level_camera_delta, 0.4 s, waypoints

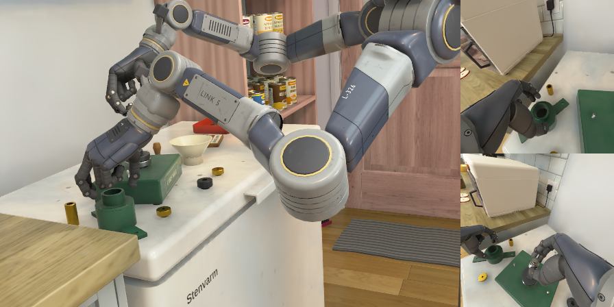R -224 175 1029, 7 89 -45, -99 0 -15, 17, tips 16 30 124, 24 63 125, 6 61 125, -10 43 56, -22 42 51. L -235 279 839, -15 93 32, 91 0 42, 55, tips 15 -12 125, 24 -81 125, 6 -82 125, -10 -40 66, -22 -39 60. Base. Camera 1208, -2 27 96, 100 8 0

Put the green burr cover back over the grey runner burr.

R500558502500501500484t500510498i499495499m500495498r500499500l501499500 L500514500500500500501t500500500i501500500m500500500r500500500l500500500 B500500500
